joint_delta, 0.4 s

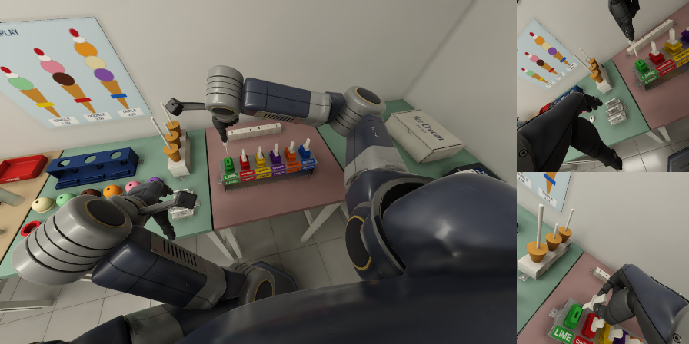R joints 26 87 -75 101 52 -96 77, 521 -71 1045, 3 4 -100, 99 -15 2, 6, tips 15 30 124, 16 57 126, 7 45 63, -10 43 56, -22 42 51. L joints -78 49 49 142 -60 -115 -28, 327 117 1025, 0 0 -100, -100 0 0, 96, tips 15 12 123, 21 -106 124, 4 -106 125, -13 -107 122, -28 -104 102. Torso joints 572. Base. Camera 100 -27 1422, 54 -21 -82, -36 -93 0

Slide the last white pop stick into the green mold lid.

R493491500530500477528494t501510497i502491497m500500500r500501500l500500500 L501502498500498500498500 T499 B500500500
